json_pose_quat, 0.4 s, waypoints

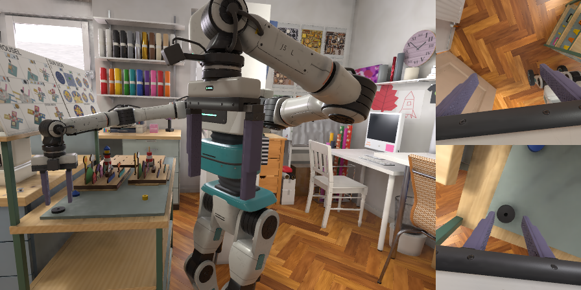R 610 -263 55, -1 0 -100, -95 30 1, 56. L 456 419 288, 0 0 -100, 0 -100 0, 128. Base. Camera 717 717 416, -65 -74 -17, -76 65 4
{"right": {"position": [0.610, -0.263, 0.055], "rotation": [0.004, 0.591, -0.807, -0.002], "gripper": 0.056}, "left": {"position": [0.456, 0.419, 0.288], "rotation": [0.000, -1.000, 0.000, 0.000], "gripper": 0.128}, "base": [0.000, 0.000, 0.000]}

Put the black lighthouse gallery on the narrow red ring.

{"right": {"position": [0.615, -0.266, 0.027], "rotation": [0.001, 0.591, -0.806, 0.002]}}
